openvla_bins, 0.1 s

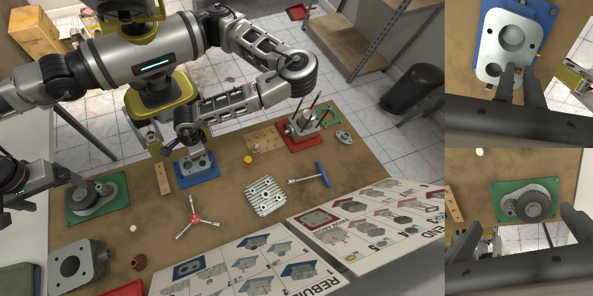R -406 115 517, 1 45 89, -88 42 -21, 110. L -93 23 728, 1 46 89, -45 -79 41, 14. Base. Camera 736, -1 -45 -89

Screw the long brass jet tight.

128 128 128 128 128 128 255 129 128 128 128 109 90 32 128 128 128
